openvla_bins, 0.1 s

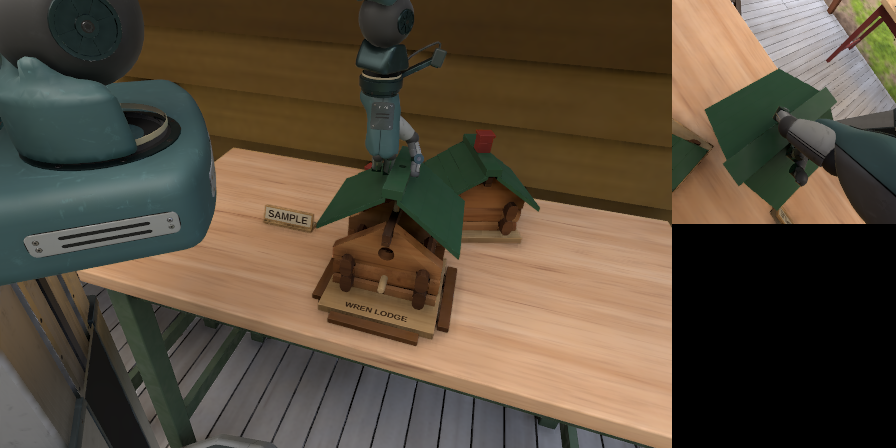R 83 -112 736, 5 32 95, -10 95 -31, 0, tips 66 89 72, 23 50 73, 6 34 82. Base. Camera 1375, 2 -82 -57

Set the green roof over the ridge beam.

128 129 129 128 128 128 0 128 128 128 128 128 128 128 128 128 128 128 128
